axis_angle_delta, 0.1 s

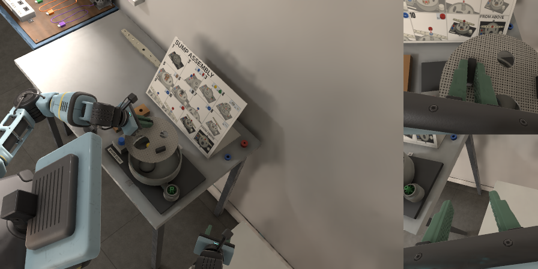R 562 -325 1037, 67 37 -64, 49 -87 1, 52. L 638 138 1049, 73 -20 -66, -28 -96 -1, 11. Base. Camera 143 -494 2271, 43 33 -84, 74 -66 12

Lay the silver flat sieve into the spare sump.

right position: 0.0 0.0 0.0
left position: -1.6 -0.4 -0.9; rotation: -0.06 0.00 1.00 12.5; gripper: 0.0
base: 0.0 0.0 0.0
